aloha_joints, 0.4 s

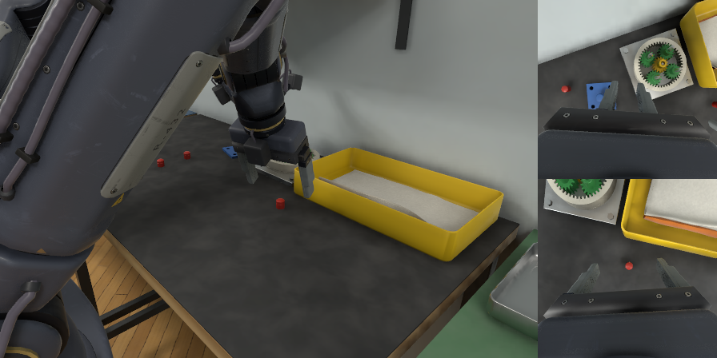R joints 13 28 40 108 -56 48 -138, 491 -106 870, 36 10 -93, 25 -97 -1, 98. L joints 14 46 48 79 -57 57 -165, 623 91 906, 41 -21 -89, -46 -89 0, 32. Torso joints 388. Base. Camera 60 -515 1144, 64 65 -41, 71 -71 -1
[0.249, 0.794, 0.843, 1.374, -1.000, 0.990, -2.880, 0.29, 0.221, 0.495, 0.699, 1.884, -0.971, 0.837, -2.413, 0.89, 0.388, 0.000, 0.000, 0.000]

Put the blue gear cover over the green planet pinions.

[0.333, 0.781, 0.812, 1.393, -1.027, 0.986, -2.815, 0.29, 0.221, 0.495, 0.699, 1.884, -0.971, 0.838, -2.414, 0.89, 0.388, 0.000, 0.000, 0.000]
